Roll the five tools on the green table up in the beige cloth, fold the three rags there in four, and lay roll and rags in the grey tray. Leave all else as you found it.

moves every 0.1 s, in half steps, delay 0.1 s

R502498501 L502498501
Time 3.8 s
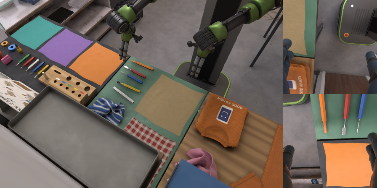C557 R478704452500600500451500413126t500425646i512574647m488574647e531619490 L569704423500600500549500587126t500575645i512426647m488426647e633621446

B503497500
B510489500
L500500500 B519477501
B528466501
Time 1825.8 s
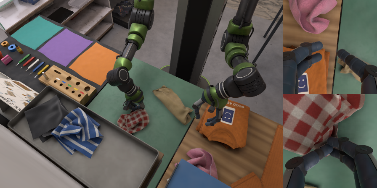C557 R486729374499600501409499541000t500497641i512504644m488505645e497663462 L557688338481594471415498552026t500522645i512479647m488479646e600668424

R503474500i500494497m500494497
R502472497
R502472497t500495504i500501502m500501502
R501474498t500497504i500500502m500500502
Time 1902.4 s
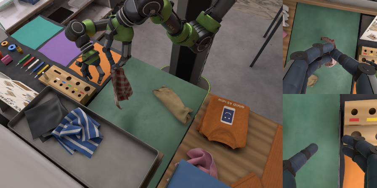C557 R437699397495593464411512545042t500470646i512530647m488529647e489666480 L475631363477587456412501548000t500509645i512498646m488496646e552647410

hold
hold
hold
hold
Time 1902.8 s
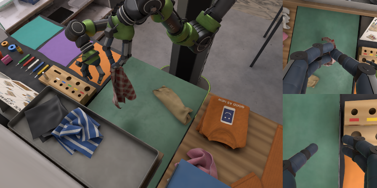C557 R437699397495593464411512545042t500470646i512530647m488529647e489666480 L475631363477587456413501549000t500509645i512498646m488496646e552647410

L504498501
L507498500
hold
hold
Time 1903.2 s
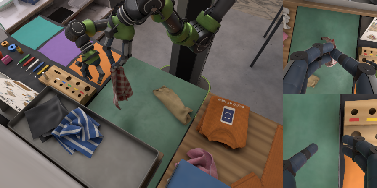C557 R437699397495593464411512545042t500470646i512530647m488529647e489666480 L475631363477587456413501549000t500509645i512498646m488496646e552647410

hold
hold
hold
hold
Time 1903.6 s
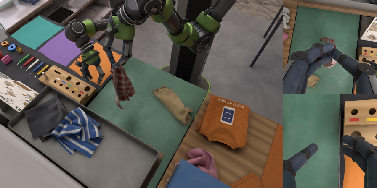C557 R437699397495593464411512545042t500470646i512530647m488529647e489666480 L475631363477587456413501549000t500509645i512498646m488496646e552647410

hold
hold
hold
hold
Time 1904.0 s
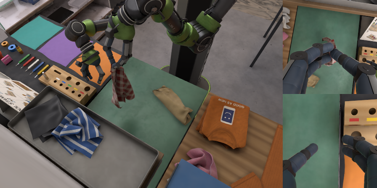C557 R437699397495593464411512545042t500470646i512530647m488529647e489666480 L475631363477587456413501549000t500509645i512498646m488496646e552647410

hold
hold
hold
hold
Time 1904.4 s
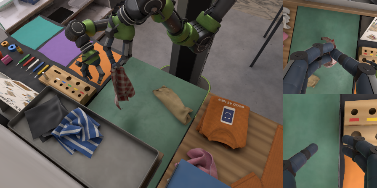C557 R437699397495593464411512545042t500470646i512530647m488529647e489666480 L475631363477587456413501549000t500509645i512498646m488496646e552647410

hold
hold
L481510516501500498500
L459522531504500498500
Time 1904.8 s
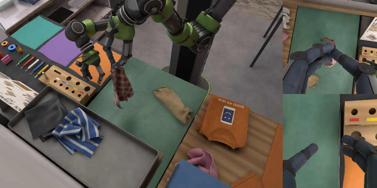C557 R437699397495593464411512545042t500470646i512530647m488529647e489666480 L475631363477587456413501548000t500509645i512498646m488496646e552647410

L443532542505500496500
L444536541507500498500
L453538535507500498500
L465540529507500498500
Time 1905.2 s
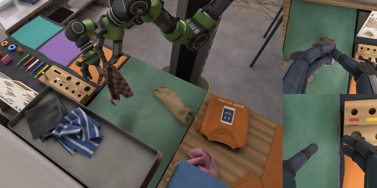C557 R437699397495593464411512545042t500470646i512530647m488529647e489666480 L465637370479589459412501548000t500509645i512498646m488496646e549646414

L477542523507500498500
L484546521508502499500
L490548517507502500500
L492550514507502500500
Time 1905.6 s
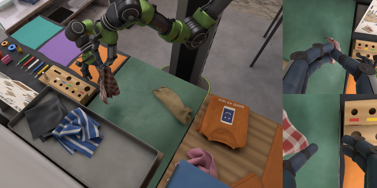C557 R437699397495593464411512545042t500470646i512530647m488529647e489666480 L461645373480591464413500549000t500509645i512498646m488496646e549647416

L494552511507502500500
L498552509510502500500
L506552502509502502500
L514550495510500503500
